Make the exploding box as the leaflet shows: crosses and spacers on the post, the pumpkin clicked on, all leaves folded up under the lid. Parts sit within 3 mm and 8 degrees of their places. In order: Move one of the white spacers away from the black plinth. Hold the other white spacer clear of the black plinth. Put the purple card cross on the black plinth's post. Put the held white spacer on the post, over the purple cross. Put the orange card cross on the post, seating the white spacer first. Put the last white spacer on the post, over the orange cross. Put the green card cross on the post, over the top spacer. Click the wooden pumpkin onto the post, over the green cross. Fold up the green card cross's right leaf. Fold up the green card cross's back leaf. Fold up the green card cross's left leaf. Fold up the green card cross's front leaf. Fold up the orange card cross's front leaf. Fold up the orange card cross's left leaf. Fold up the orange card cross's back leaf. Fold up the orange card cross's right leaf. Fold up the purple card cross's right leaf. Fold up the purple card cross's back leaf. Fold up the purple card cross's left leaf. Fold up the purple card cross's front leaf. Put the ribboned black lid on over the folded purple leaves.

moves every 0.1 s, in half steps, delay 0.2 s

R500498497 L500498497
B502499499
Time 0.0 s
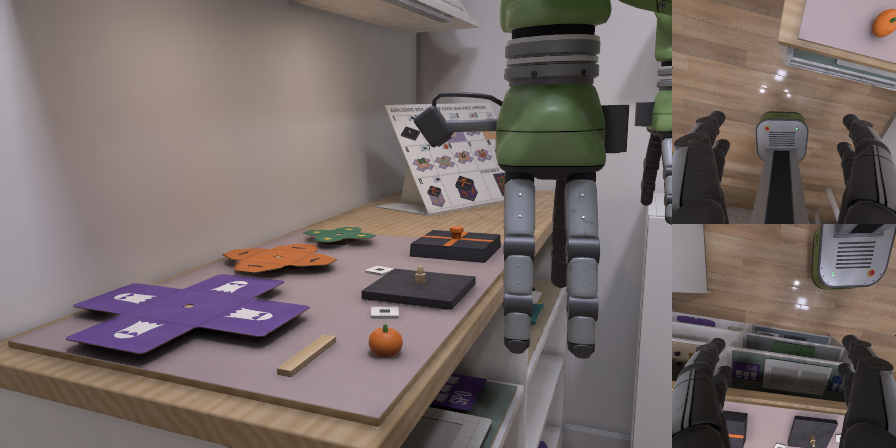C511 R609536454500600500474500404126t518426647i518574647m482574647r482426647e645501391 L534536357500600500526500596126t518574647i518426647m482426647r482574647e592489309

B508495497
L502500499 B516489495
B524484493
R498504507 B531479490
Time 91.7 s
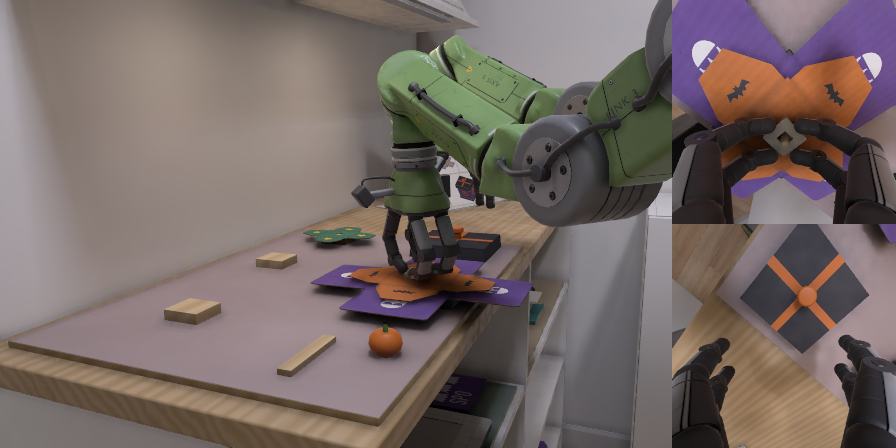C511 R552547537500600500405500467122t518431647i518570647m482569647r482431647e592507475 L526560458506600504465499594017t519517630i518484630m482487630r482515631e553517387

L502502499497500510500m500505498
L502502499497500510500i500504498m500504499r500495498
L500502497498500507500m500503499
L500504497t500498499
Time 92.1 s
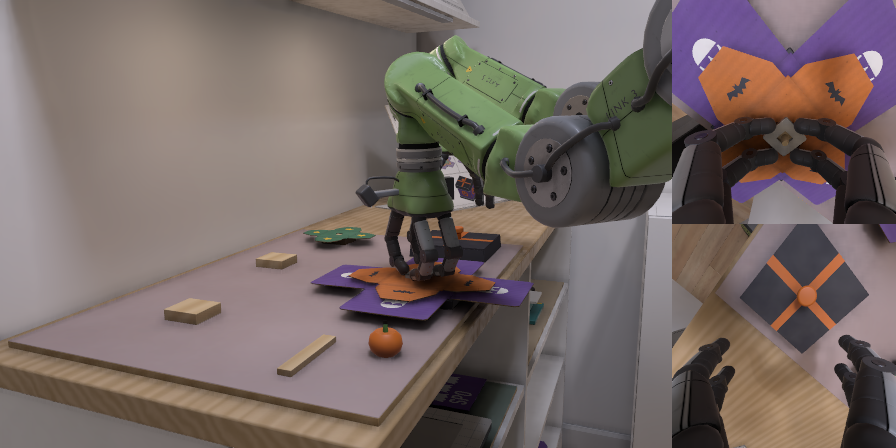C511 R552547537500600500405500467122t518431647i518570647m482569647r482431647e592507475 L526560458502600502465499594017t519517630i518484630m482487630r482515631e553517387

hold
hold
hold
R487498500 Lt500499499i500502499m500502499r500498499
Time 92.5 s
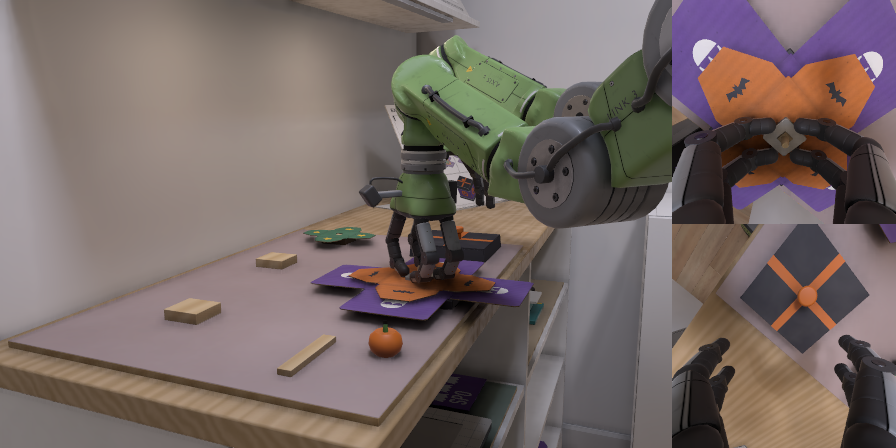C511 R552547537500600500405500467122t518431647i518570647m482569647r482431647e592507475 L526561458499600501465499594017t519517630i518484630m482487631r482514631e554517387

R468500501e482492513 Lt499500500i500501500m500501500r500499500
R444500505e468490524 Lt500501500i500499500m500499500r500501500
R420502507e457490530 Lt500502500i500498500m500498500r500502500
R400504510e440494540 Lt500503500i500497500m500497500r500503500e500500500
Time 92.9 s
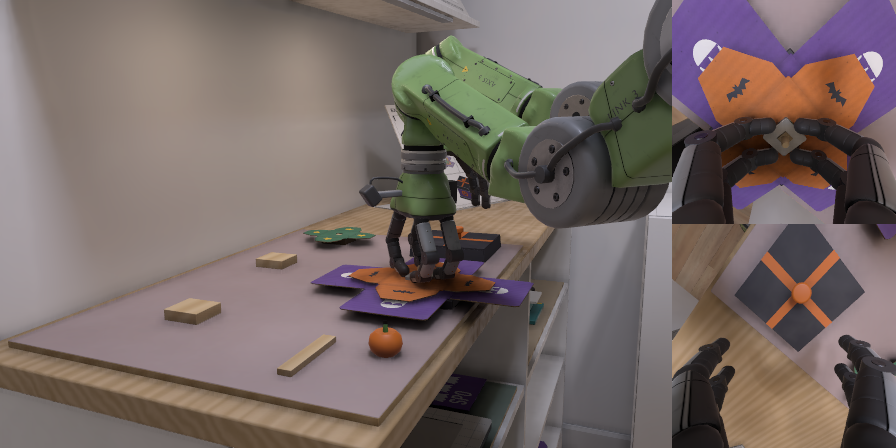C511 R549547537500600500405500467122t518431647i518570647m482569647r482431647e591507477 L526561458499600501465499594017t519517630i518484630m482487631r482515631e554517387

R384502512 Lt500503500i500496500m500496500r500504500
R377502513 L500486497t500508500i500491500m500489500r500509500
R377502513 L500468497m500488500r500511500
R391502512 L500450493t500505501i500494500m500491500r500508500
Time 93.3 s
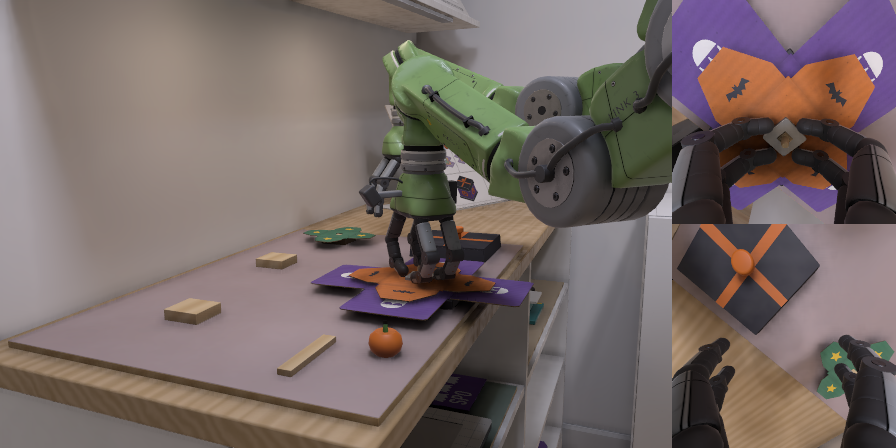C511 R529548540501600499405501468122t518431647i518570647m482569647r482431647e578504485 L526561458499600501465499594023t519520631i518481631m482484631r482517631e554517387

R409500509 L495442484t500502500
R438498504e468492514 L476454445e503464468
R464496502e476486508 L457472403e503480470
R483496498 L446486378
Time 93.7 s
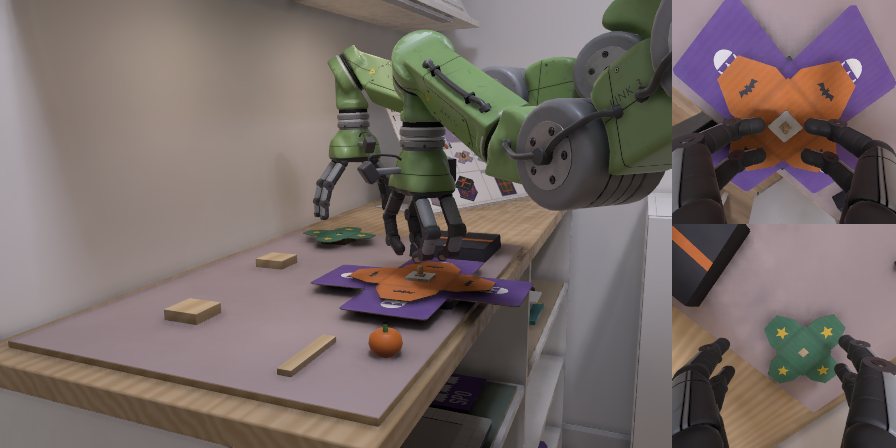C511 R505549543501600499405501467122t518431647i518570647m482569647r482431647e562499493 L526552457499600501465498594037t519527631i518474631m482473631r482527631e554512387

R490498497 L442492373499500498500
L445494384
L451496399r500500499
R500500500e500502500 L465498427496500501500e518480477
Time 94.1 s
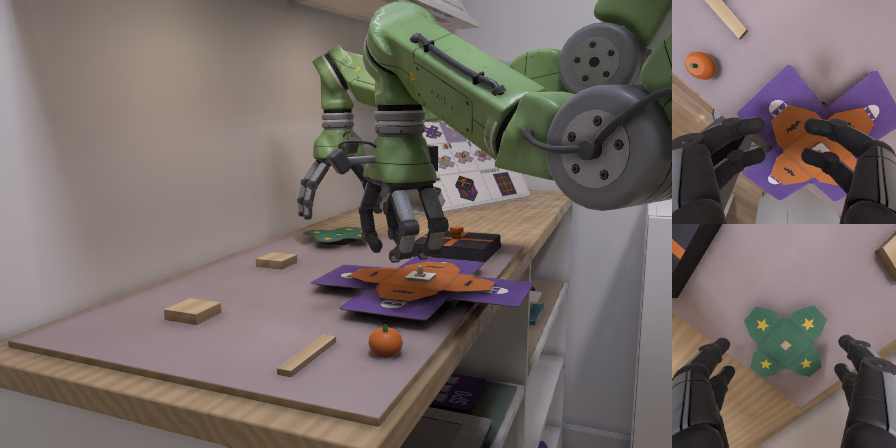C511 R500549543500600500405500467122t518431647i518570647m482569647r482431647e558497495 L515548434500600502465498594038t519527630i518473631m482473631r482527631e557510373

L478498451
L490498473
hold
L500500497
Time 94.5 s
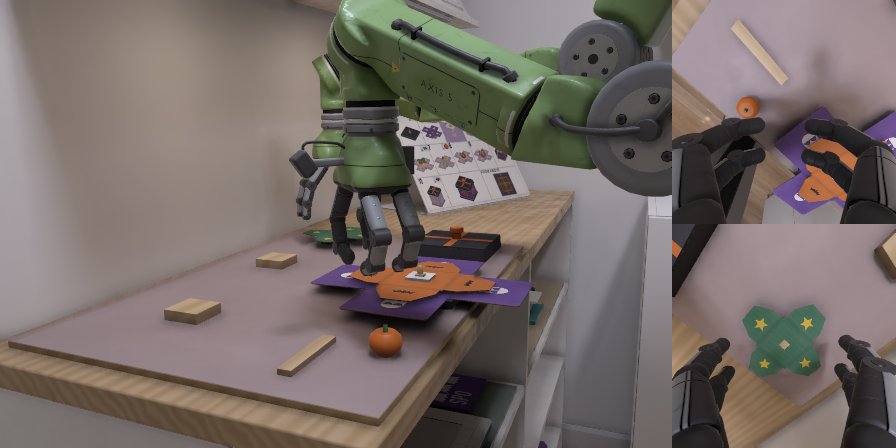C511 R499549544500600500405500467122t518431647i518570647m482569647r482431647e558497495 L507547418500600501465499594038t519527630i518473631m482473631r482527630e561507368

hold
hold
hold
hold
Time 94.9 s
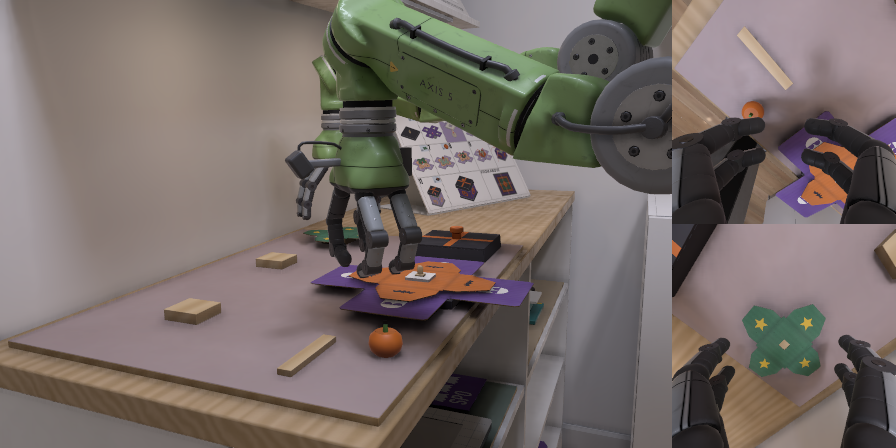C511 R499549544500600500405500467122t518431647i518570647m482569647r482431647e558497495 L506547417500600500465500594038t519527630i518473631m482473631r482527630e561507367

L502500499
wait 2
R502510499
R500524500
R501536502500502500500
R501540502
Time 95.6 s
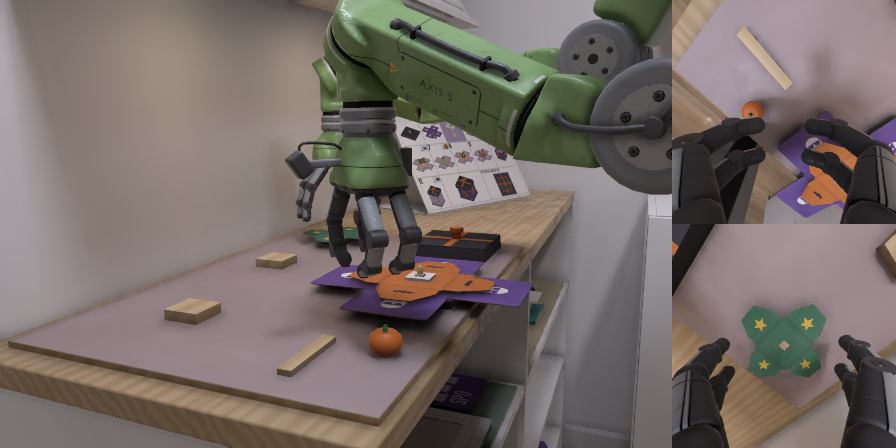C511 R499551544500600500405500467122t518431647i518570647m482569647r482431647e558498495 L506547417500600500465500594038t519527630i518473631m482473631r482527630e561507367

R502536499
R502526499
R502512499
hold
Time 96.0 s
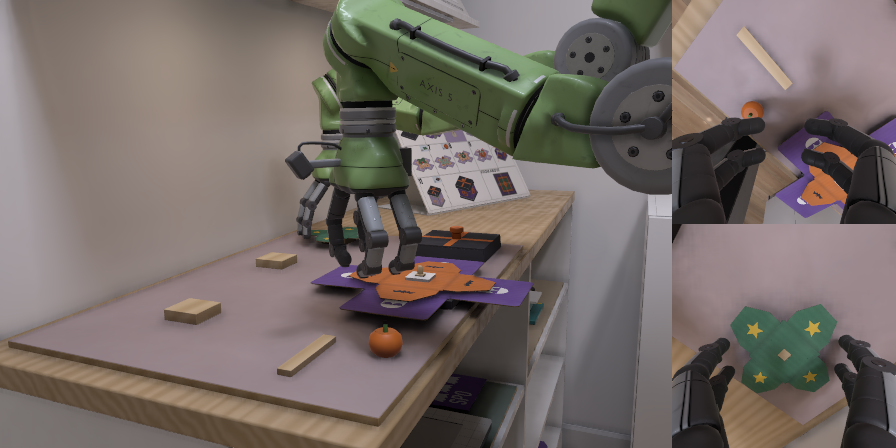C511 R499559544500600499405500468122t518431647i518570647m482569647r482431647e558500495 L506547417500600500465500594038t519527630i518473631m482473631r482527630e561507367

R500498497
hold
Rt500503500i500498500m500497500r500503500
Rt500505500i500496500m500495500r500505500
Ri500496500m500495500r500505500
Rt500503500i500496500m500495500r500505500
Ri500496500m500495500r500505500
